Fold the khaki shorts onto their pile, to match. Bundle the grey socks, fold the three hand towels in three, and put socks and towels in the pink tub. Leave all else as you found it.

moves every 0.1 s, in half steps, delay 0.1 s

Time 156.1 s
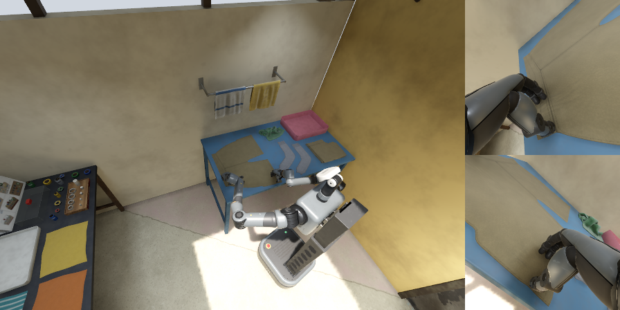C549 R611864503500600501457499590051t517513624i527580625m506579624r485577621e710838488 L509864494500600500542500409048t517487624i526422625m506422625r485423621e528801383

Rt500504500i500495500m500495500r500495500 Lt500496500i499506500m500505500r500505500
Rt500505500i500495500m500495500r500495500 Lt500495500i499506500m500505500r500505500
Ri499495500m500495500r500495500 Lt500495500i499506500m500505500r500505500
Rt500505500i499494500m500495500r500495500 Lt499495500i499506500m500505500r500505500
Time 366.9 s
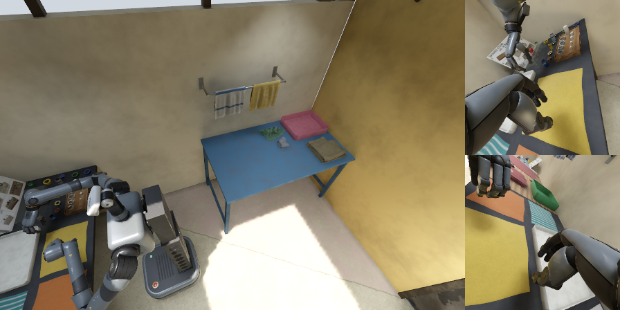C549 R213834376499600492487492401033t517522624i526571625m506571624r485572621e291799448 L266834348496600502583505444031t517477624i526429624m506429624r485428621e348814269

R491522508502476499500 L479522581496528498500
R492524505500476500500 L480524580498528497500
R494526506501474502500 L478524579498528497500
R496526505503474501500 L476524580498528497500
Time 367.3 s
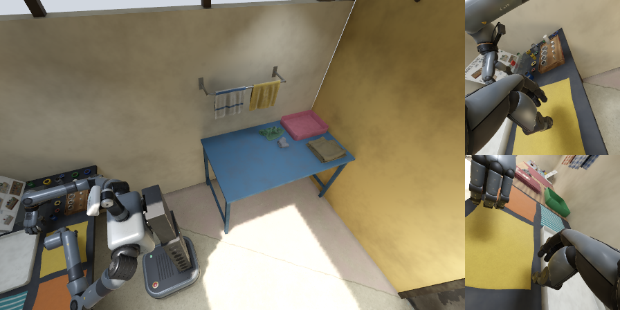C549 R211839378500600493506493400033t517522624i526571625m506571624r485572621e287799442 L262839366499600499569500427031t517477624i526429624m506429624r485428621e336811280

R493526504503476501500 L477526582499528498500
R495528503502476499500 L476528580499528498500
R498528504502476499500 L473528580496528498500e463464579
R498526501501476502500 L475528579496526498500e460446578
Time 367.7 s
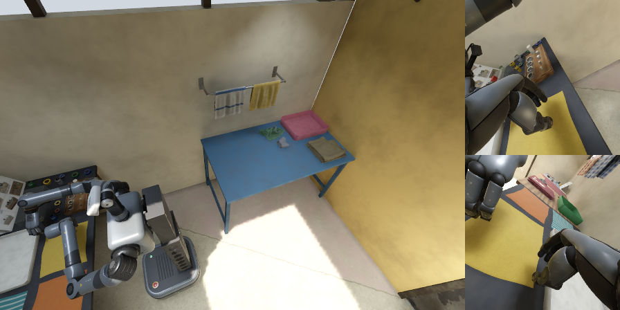C549 R210845379502600494525494403033t517522624i526571625m506571624r485572621e283798435 L256845384501600497551497414031t517477624i526429624m506429624r485428621e327806295

R498522501501480502500 L478522565499522498500e467444567
R500516500502486499500 L482514543500516500500e479456552
R502508499 L490506521e490476528
R502502499501498502500
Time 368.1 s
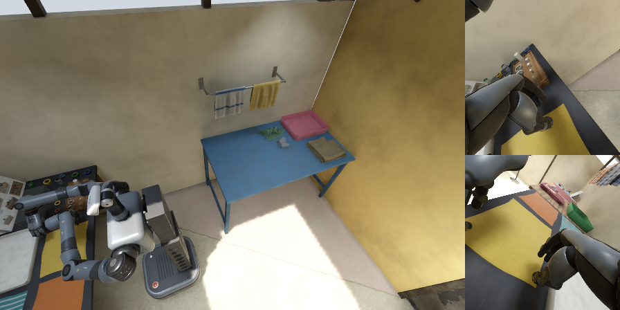C549 R210850379503600495538494407033t517522624i526571625m506571624r485572621e280796428 L252850396502600495538494408031t517477624i526429624m506429624r485428621e320795311

hold
R500498500 L502500499500500500500
R500500500 L500502500
R498508501 L499510503
